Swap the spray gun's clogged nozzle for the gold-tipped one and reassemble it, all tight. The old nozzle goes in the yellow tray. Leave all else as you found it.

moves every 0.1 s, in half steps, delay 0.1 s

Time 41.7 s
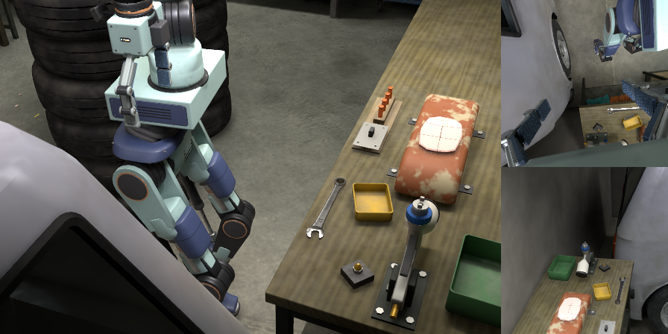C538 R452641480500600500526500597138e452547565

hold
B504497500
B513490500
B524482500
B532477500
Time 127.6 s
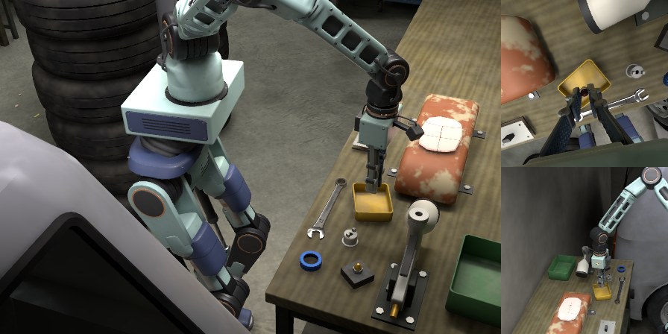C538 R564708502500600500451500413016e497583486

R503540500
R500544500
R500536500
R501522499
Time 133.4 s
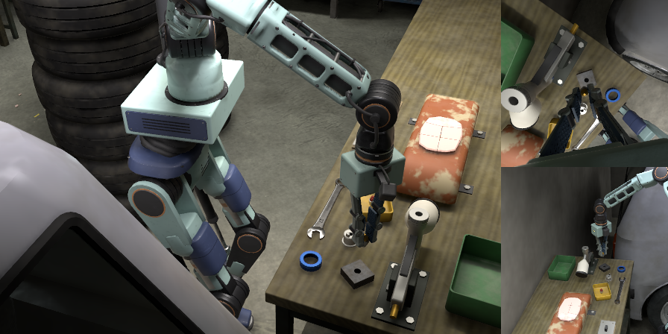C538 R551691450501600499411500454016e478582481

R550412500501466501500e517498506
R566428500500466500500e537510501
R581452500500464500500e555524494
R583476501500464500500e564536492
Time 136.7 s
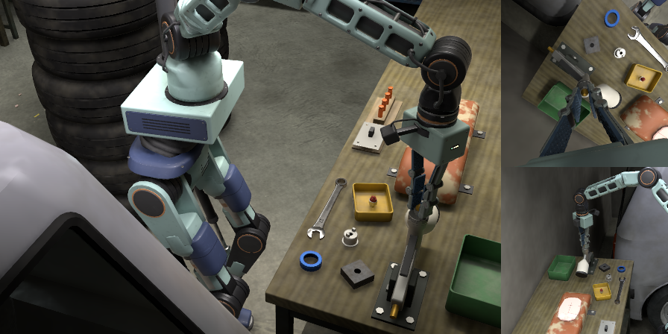C538 R574679450500600500471500596016e501581491

R500502500500610500500
R500502500499610499500
R500502500499612499500e514492517
R501502499499610499500
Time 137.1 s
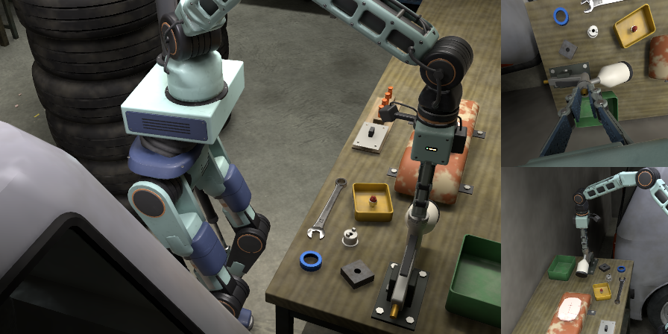C538 R574679450500600500550500587016e505578495

R501502499501610499500
R500502500500610497500
R500502500499608499500
R500502500499610499500
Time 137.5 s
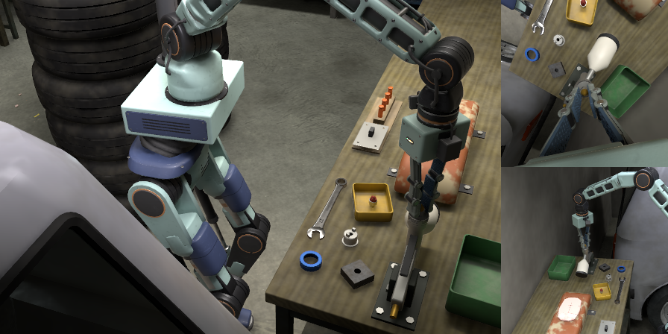C538 R574679450500600500597500522016e508577500

R500502500500612500500
R500502500500612500500
R499502499499610499500
R499502499499610499500e511498514
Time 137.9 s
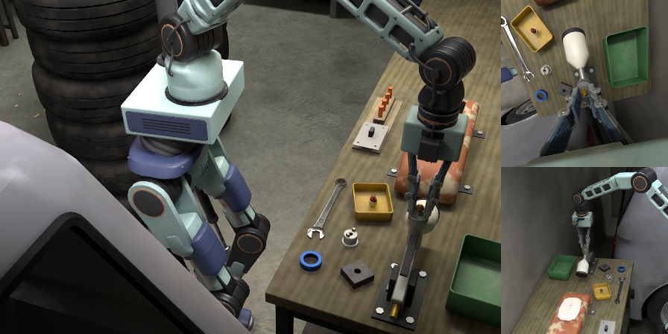C538 R574679450500600500582500442016e513577505

R500502500499608499500
R500500500499608499500
R500500500499610499500
R500500500499610499500
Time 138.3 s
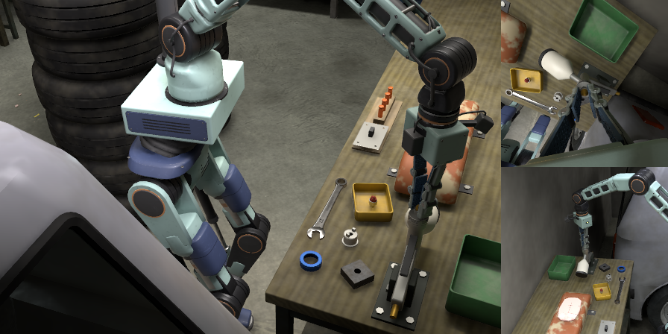C538 R574679450500600500514500401016e516577508

R500500500499608499500
R499500501500590500500
R499500501500570500500
R499500501500540500500
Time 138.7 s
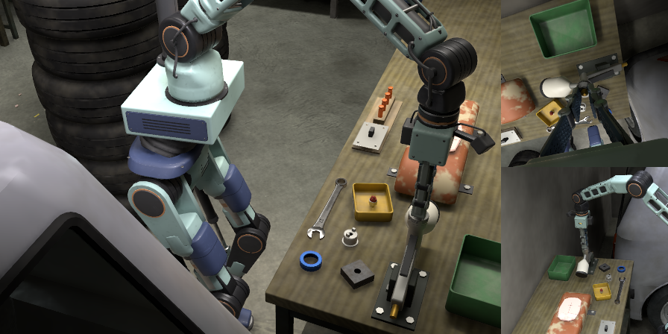C538 R574679450500600500448500414016e520578512

hold
hold
R499500501500498500512
hold
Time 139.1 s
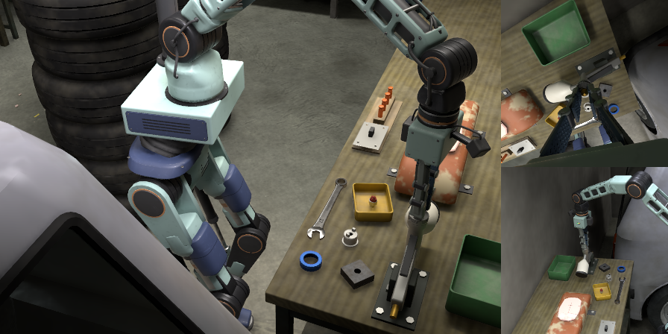C538 R574679450500600500443500418017e520578512

hold
hold
R501500499500496500500
R501500499500472500500
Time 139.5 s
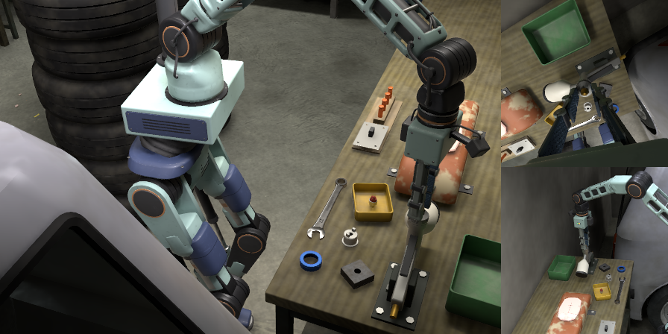C538 R574679450500600500444500417028e520578512

R500500500500444500500
R499500499500418500500
R500500500500400500500e476494478
R500500500500392500500
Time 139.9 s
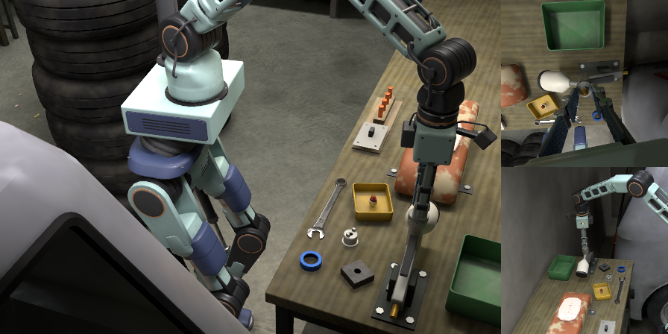C538 R574679450500600500498500400028e517577509

R500500500500390500500
R500500500500390500500
R500500500500390500500
R500500500500392500500
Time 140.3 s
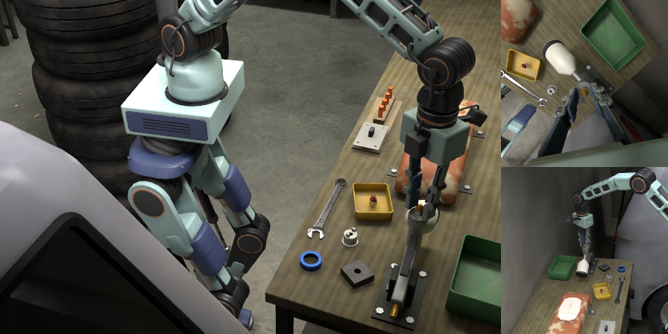C538 R574679450500600500572500431028e513576505

R500500500499392501500
R500500500499392501500
R500500500501392501500e479506475
R499500499501390501500
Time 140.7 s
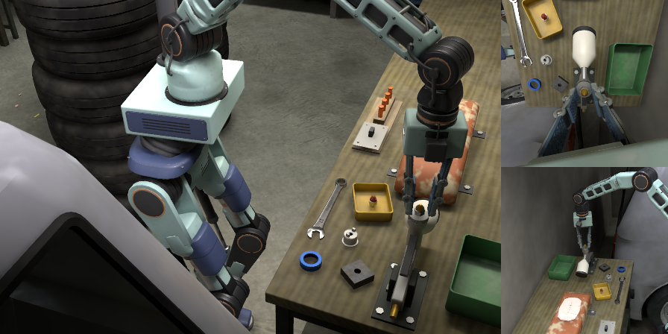C538 R574679450500600500600500507028e509577501

R499500499500392500500
R501500501500390500500
R500500500499388501500
R501500499499392501500e481508477
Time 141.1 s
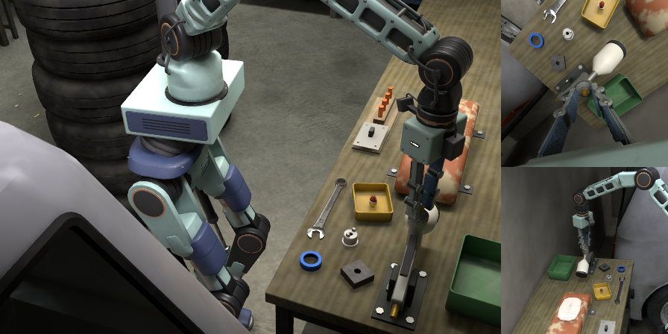C538 R574679450500600500564500577028e506578497

R500500500501390501500
R499502499501390501500
R500502500500390500500
R501500501500390500500
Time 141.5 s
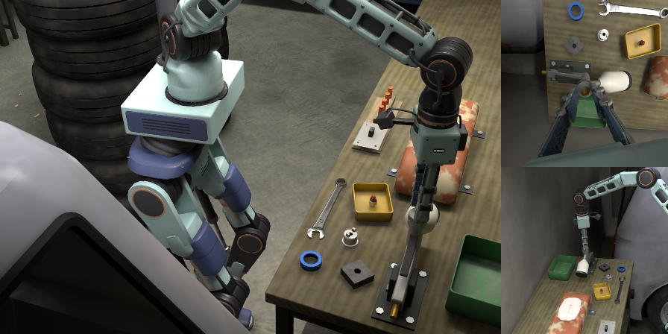C538 R574679450500600500485500599028e502580492

R500500500499392501500
R500500500499388501500e482516476
R499500501501390501500
R499500499501392501500
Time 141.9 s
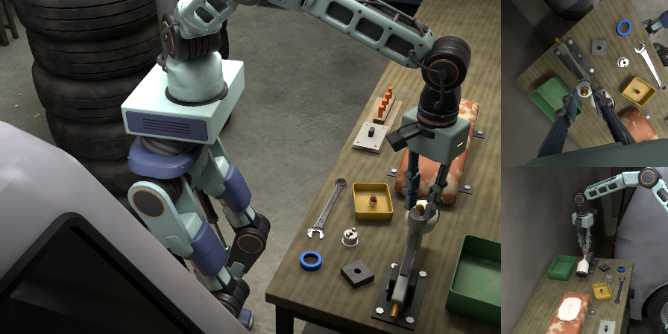C538 R574679450500600500418500557028e498583487

R500500500500390500500
R501502501500390500500
R500502500499388501500
R500500500499390501500e486520477
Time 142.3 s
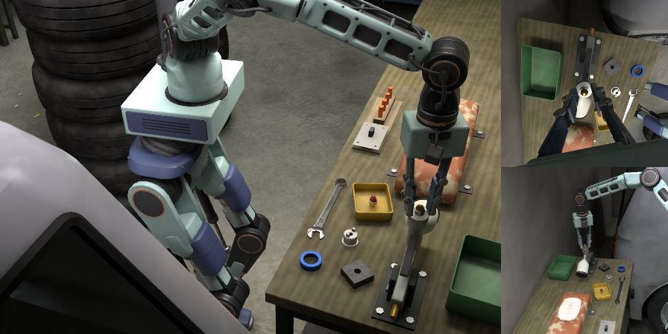C538 R574679450500600500402500478028e495586483

R500500500501392501500
R499500499501408501500
R500500500500428500500
R501500501500460500500
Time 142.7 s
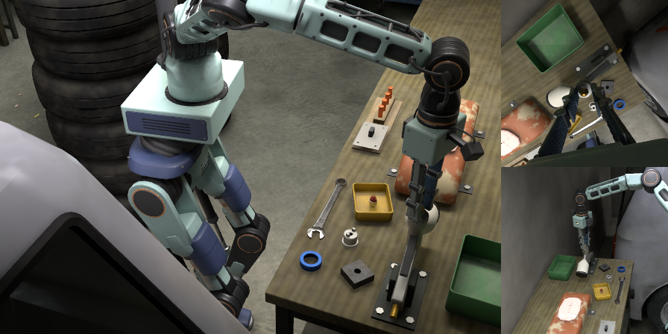C538 R574679450500600500438500421028e493590479

hold
hold
R500500500500500500472
hold
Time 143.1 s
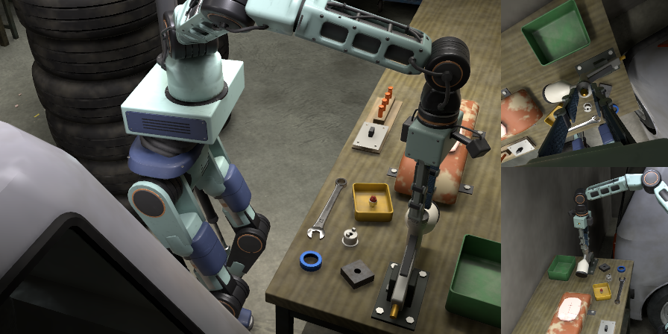C538 R574679450500600500443500418028e493591479

hold
hold
hold
hold
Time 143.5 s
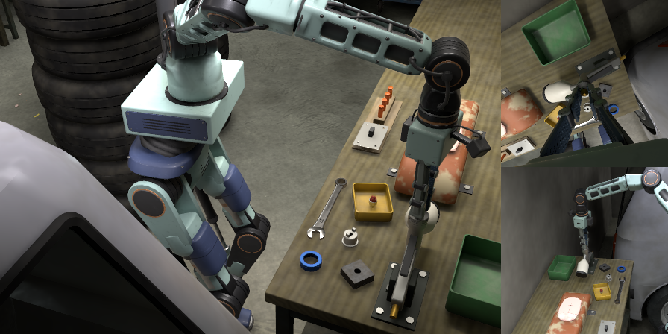C538 R574679450500600500443500418016e493591479

R500500500500506500500
R500500500500528500500
R500500500500554500500
R500500500499582499500
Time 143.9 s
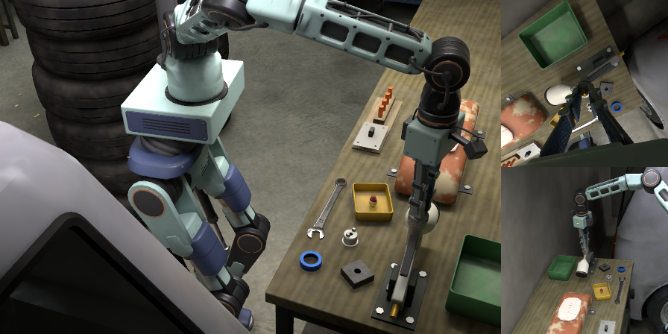C538 R574679450500600500428500431016e494589480

R500500500499602499500e507484516
R500500500499608499500
R500500500500608500500
R500500500500610497500
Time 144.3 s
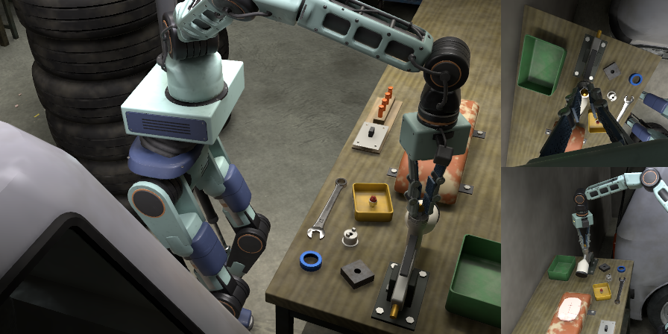C538 R574679450500600500400500503016e496586484

R500500500499608499500
R500500500500610500500
R500500500500610500500
R500500500499612499500e511486517
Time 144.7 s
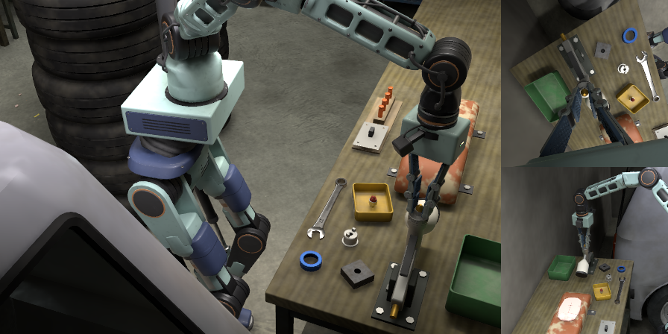C538 R574679450500600500434500575016e500582489

R500500500499610499500
R500500500499608499500
R500500500499610499500
R500500500500610497500
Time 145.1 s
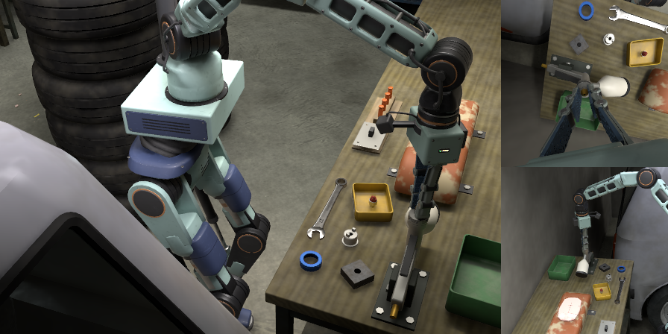C538 R574679450500600500511500599016e503580493

R500500500499610499500
R500500500500610500500
R500500500500610500500
R500500500499610499500e514494517
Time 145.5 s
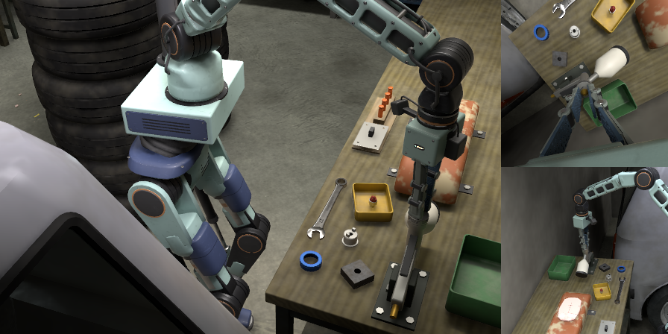C538 R574679450500600500580500559016e507578498

R500500500499610499500
R500500500499612499500
R500500500500610500500
R500500500500610497500
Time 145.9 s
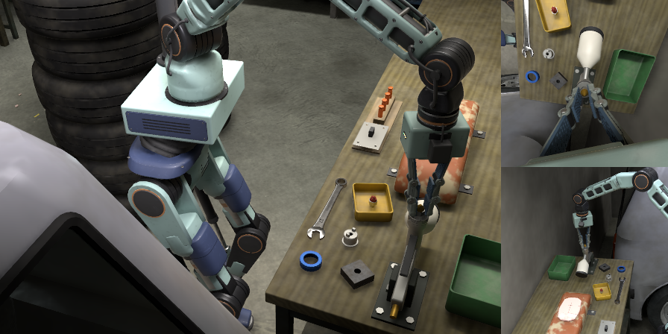C538 R574680450500600500598500480016e511577502

R500500500499608499500
R500500500500610500500
R500500500500610500500e514498514
R500500500500608500500
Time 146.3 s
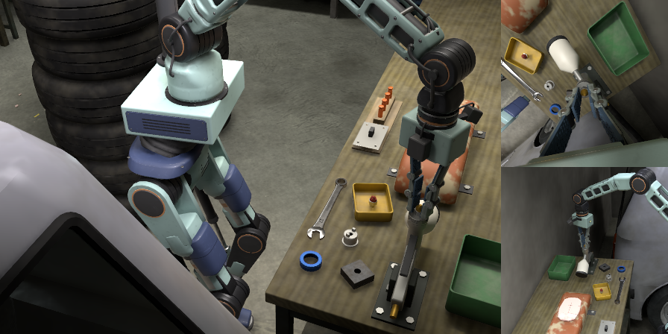C538 R574680450500600500552500415016e514577506

R500500500499610499500
R500500500499610499500
R500500500500608500500
R500500500500592500500
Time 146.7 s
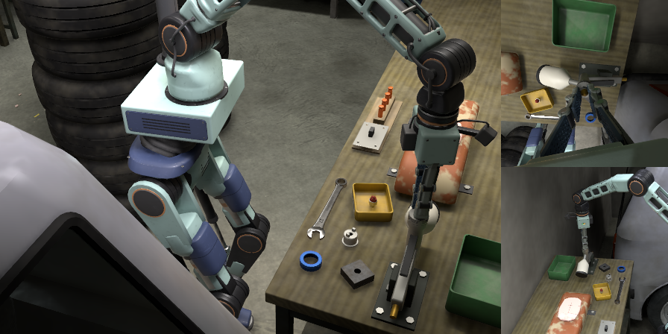C538 R574680450500600500474500404016e518577510

R500500500500572500500
R500500500500540500500
hold
R500500500500502500500
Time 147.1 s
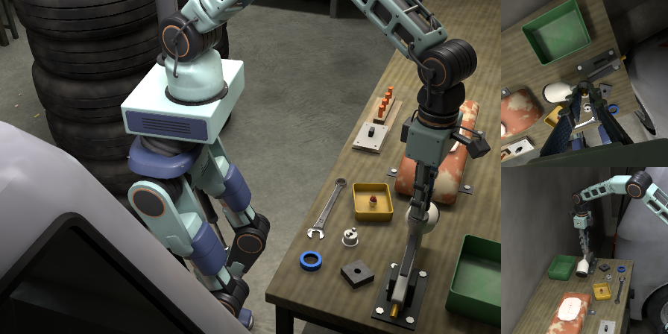C538 R574680450500600500443500418016e520578512

hold
hold
R500500500500500500512
hold
hold
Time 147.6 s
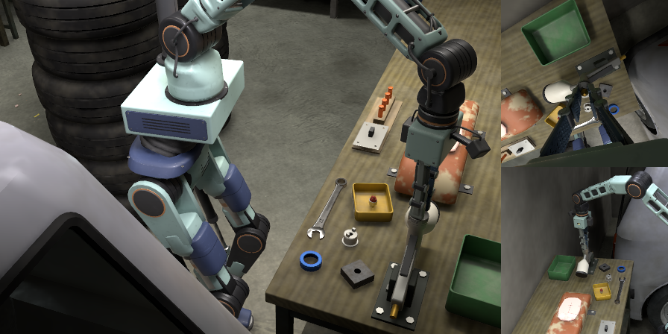C538 R574680450500600500443500418025e520578512

hold
R500500500500494500500
R500500500500472500500
R500500500500446500500
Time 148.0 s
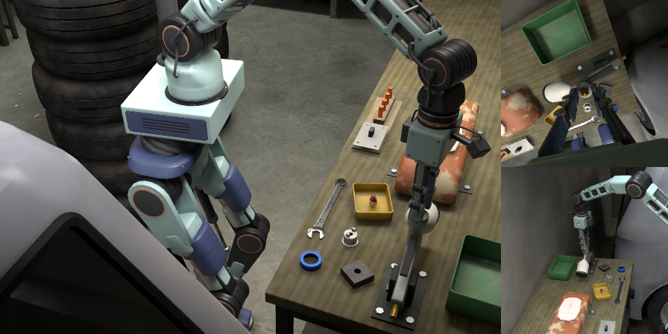C538 R574680450500600500451500413028e520577512

R499500501500420500500
R500500500500400500500e476496478
R499498499500390500500
R499498499500392500500
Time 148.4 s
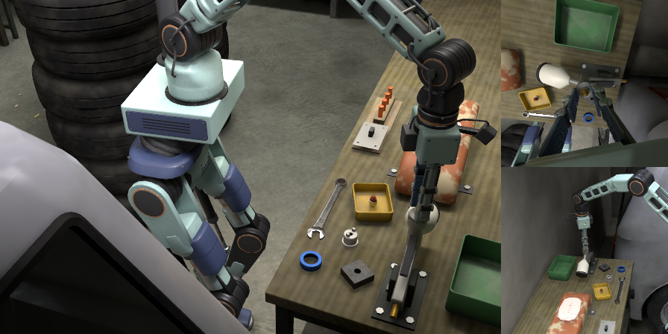C538 R574680450500600500518500402028e516577508

R501500501500390500500
R500502500500390500500
R499500499499392501500
R500500500499390501500
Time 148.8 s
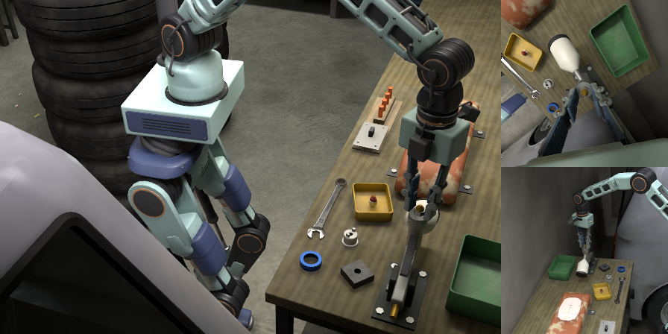C538 R574680450500600500585500447028e512576504

R501500501501390501500
R500500500501388501500e479506473
R499500499500388500500
R499500499500392500500
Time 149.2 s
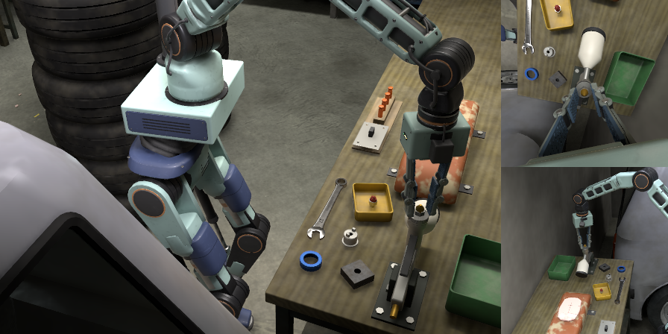C538 R574679450500600500596500527028e508577499

R500500500499392501500
R500500500499392501500
R501500501501392501500e481510477
R500500500501390501500
